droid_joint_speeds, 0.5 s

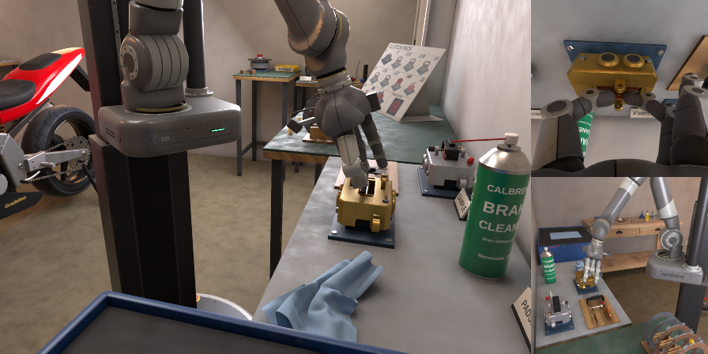R joints -13 13 12 132 8 17 -120, 486 218 80, 27 23 -93, -61 79 2, 11, tips 0 -18 157, 30 106 172, 0 16 160, -30 97 176. Torso joints 735. Base. Camera 951 -346 357, -75 55 -36, 59 81 1

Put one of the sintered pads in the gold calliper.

[-0.03, -0.09, -0.01, -0.01, -0.05, 0.11, 0.03, 0.88, 0.000, -0.033, 0.013, 0.000, -0.004, 0.002, 0.000, 0.047, 0.023, 0.000, 0.000, 0.000, 0.000, 0.000, 0.000, 0.000]
